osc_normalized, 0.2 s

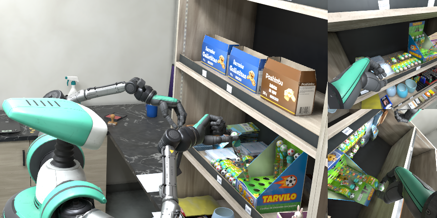R 502 -176 218, 95 -32 -1, 32 95 7, 9, tips 15 30 124, 15 63 125, 7 45 62, -10 43 56, -22 42 51. L 471 196 124, 20 -56 -81, -95 10 -30, 5, tips 15 -37 125, 21 -57 125, 4 -57 125, -13 -57 122, -28 -60 109. Base. Camera -201 -1465 745, 33 89 -30, 94 -33 5

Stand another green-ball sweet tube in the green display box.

[0.173, -0.003, -0.004, 0.000, 0.000, 0.000, 1.00, -0.003, -0.008, 0.002, -0.003, 0.006, 0.006, 0.000, 0.000, 0.000, 0.000, 0.000, 0.000, 0.000, 0.000, 0.000, 0.000, 0.000, 0.000, 0.000, 0.000, 0.000, 0.89, 0.000, 0.000, 0.000, 0.000, 0.000, 0.000, 0.000, 0.000, 0.000, 0.000, 0.000, 0.000, 0.000, 0.000, 0.000, 0.000, 0.000, 0.000]
